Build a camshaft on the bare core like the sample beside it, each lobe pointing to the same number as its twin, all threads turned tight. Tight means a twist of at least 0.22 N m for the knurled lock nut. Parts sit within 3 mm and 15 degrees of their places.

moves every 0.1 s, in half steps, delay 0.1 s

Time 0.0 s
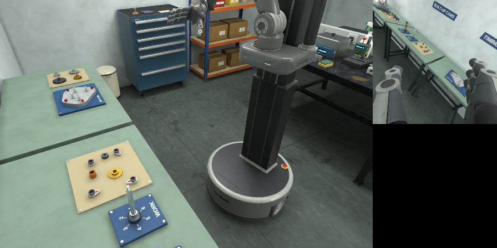C535 R495585597450525417418457537152t500408676i530590678m500590678r470590678e565492600

hold
B503500500
B511500500
B522500500
B533500500
B542500500
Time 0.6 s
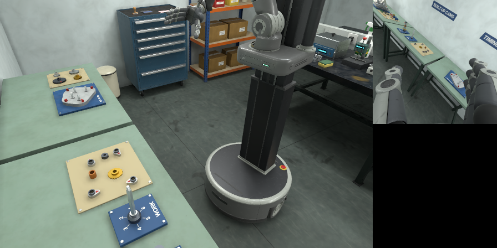C535 R489585591450525417418457537152t500408676i530590678m500590678r470590678e558492595

B550500500
B556500500
B561500500
B565500500
B566500500
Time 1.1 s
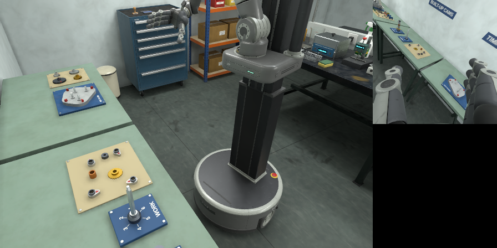C535 R465585570450525417418457537152t500408676i530590678m500590678r470590678e535492574

B564500500
B562500500
B557500500
B551500500
B543500500
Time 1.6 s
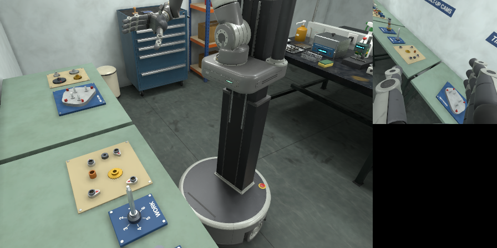C535 R440585548450525417418457537152t500408676i530590678m500590678r470590678e510492552

B534500500
B524500500
B513500500
hold
hold
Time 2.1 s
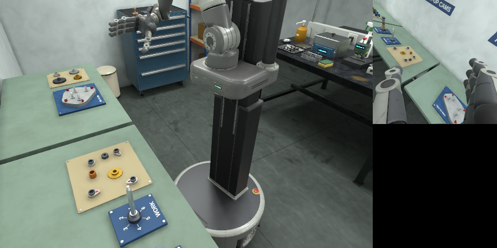C535 R431585541450525417418457537152t500408676i530590678m500590678r470590678e501492545

hold
hold
hold
hold
hold
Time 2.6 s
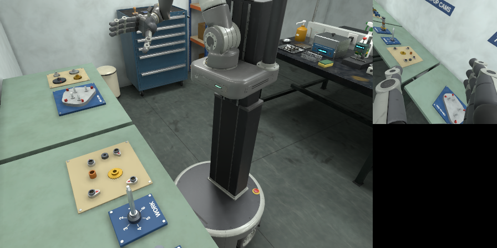C535 R432585541450525417418457537152t500408676i530590678m500590678r470590678e502492545

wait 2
Ri500505498r500505498
Ri500516492r500516492
Ri500522488r500522488
Ri500523486r500523486
Ri500516489r500516489
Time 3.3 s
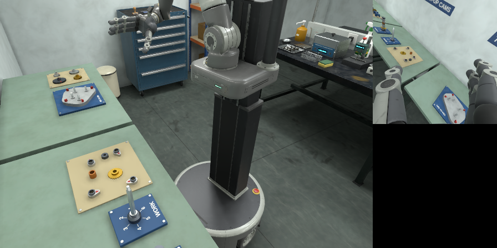C535 R432585541450525417418457537152t500408676i530607670m500590678r470607670e502492545

Ri500513490r500513490
Ri500509493r500509493
hold
R500500498t500503500m500497500
R500502488500502498500t500512500m500489500
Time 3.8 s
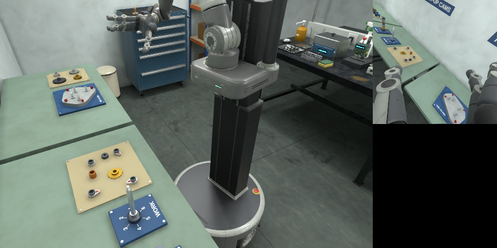C535 R432585541450525417418457537152t500407676i530625657m500590678r470625657e502492545

R501506476500506496500m500489500
R501508462500510496500t500510499m500489499
R501510452498512494500t500508499m500490499
R501514446498514492500t500507500m500489500
R501514440500516490500t500507500m500488500
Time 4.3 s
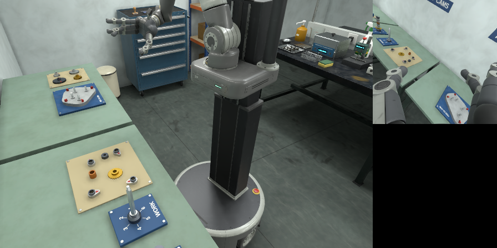C535 R431587532445527421419461544127t500422676i530625657m500572678r470625657e503488538

R504514438500516490500t500507500m500488500
R503514440500514492500t500507500m500488500
R501512446500514492500t500508500m500488500
R501512454500512492500t500508499m500488500
R503508464500508494500t500509500m500488500
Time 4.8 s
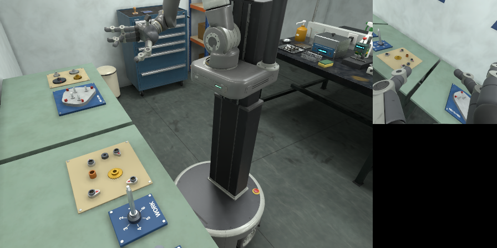C535 R431591516436531430423468555099t500432676i530625657m500555678r470625657e508484527

R501504476500506496500t500509500m500488500
R500502490t500510500m500488500
Rt500510500m500488500
R500500500t500510500m500488500
Rt500510500m500495500
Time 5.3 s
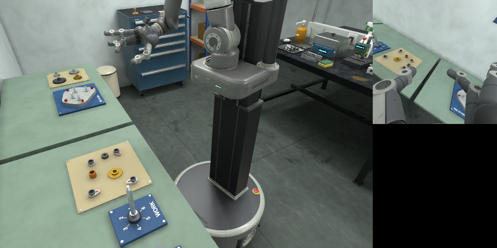C535 R432592512434533432425470558072t500444676i530625657m500539678r470625657e509483525

Rt500511500m500495500
Rt500512500
Rt500512500
Rt500512500
Rt500503499i500499501m500494499r500499501
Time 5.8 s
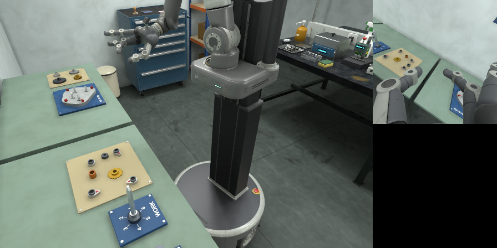C535 R432592512435533432424470558046t500461676i530625657m500530678r470625657e509483525

Rt500509497i500496503m500483495r500496503
R500500498498500500500t500503499i500499500m500497499r500499500
R498500496t500509499i500498501m500493498r500498501
R498502496498500498500t500500501i500503497m500510503r500503497
R498502494498500496500
